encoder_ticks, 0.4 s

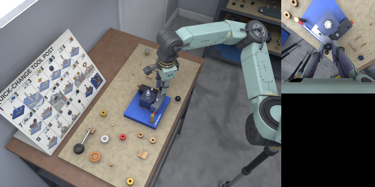R joints 65 107 -69 115 -67 101 8, 628 -30 134, 1 -2 -100, 74 -67 2, 23. Torso joints 584. Base. Camera 421 551 906, 28 -53 -80, -87 -48 1
2789,3263,1262,3356,1290,3202,2135,23,584,0,0,2048

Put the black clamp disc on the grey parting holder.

2798,3269,1243,3368,1292,3174,2128,15,584,0,0,2048
